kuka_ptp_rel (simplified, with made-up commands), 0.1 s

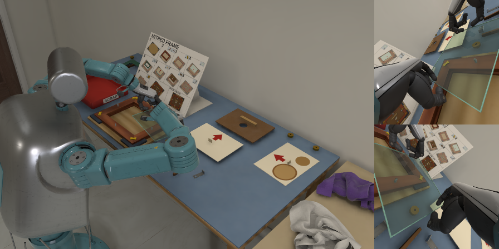R joints 123 37 -103 118 60 -56 64, 567 -57 61, 10 6 -99, 86 49 12, 11, tips 16 28 107, 18 65 108, 6 43 74. L joints 104 56 -81 122 64 -62 42, 567 159 59, 10 -6 -99, -86 49 -11, 10, tips 17 -29 106, 18 -65 108, 6 -43 75. Torso joints 126. Base. Camera -49 -1098 973, 44 68 -58, 84 -54 0

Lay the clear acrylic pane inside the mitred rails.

R: PTP_REL {A1 -0.03, A2 0.12, A3 -0.02, A4 0.00, A5 0.01, A6 0.09, A7 -0.08}
R: GRIP(0.0)
L: PTP_REL {A1 0.02, A2 -0.14, A3 -0.02, A4 -0.06, A5 -0.04, A6 -0.08, A7 0.06}
L: GRIP(0.0)
SET_base({forward -9.1, left 10.7, turn_left 2.69})
